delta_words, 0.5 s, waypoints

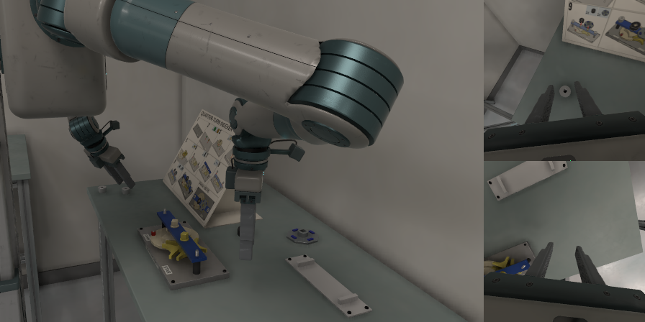R 27 431 831, 0 100 0, -8 0 -100, 52. L -372 550 1490, 34 82 46, 80 0 -60, 48. Base. Camera 592, 1 30 96, 100 -4 0

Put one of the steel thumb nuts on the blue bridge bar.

R right 0 L right 2 down 21 away 4 B500500500
